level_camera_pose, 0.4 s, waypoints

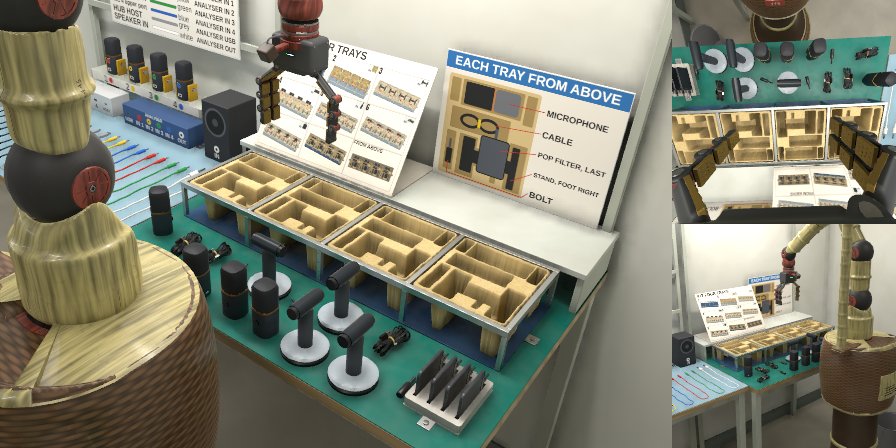R -47 497 1127, 1 100 0, -79 0 61, 132. Base. Camera 825, 2 52 85, 100 -4 0
R488624532501600500421500561132 B500500500

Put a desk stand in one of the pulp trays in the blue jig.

R493635524494597476404501526092
